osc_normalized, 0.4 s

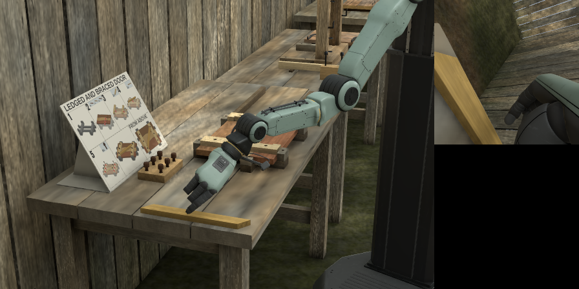R 834 -221 48, 20 -56 -80, 94 33 1, 30, tips 19 22 149, 19 90 150, 8 52 90, -13 49 80. Base. Camera 2073 911 870, -71 -60 -36, -64 77 -1

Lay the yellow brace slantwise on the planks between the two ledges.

[-0.002, -0.007, -0.105, 0.000, 0.000, 0.000, 0.48, 0.000, 0.000, 0.000, 0.000, 0.000, 0.000, 0.000, 0.000, 0.000, 0.000, 0.000, 0.000, 0.000, 0.000, 0.000]
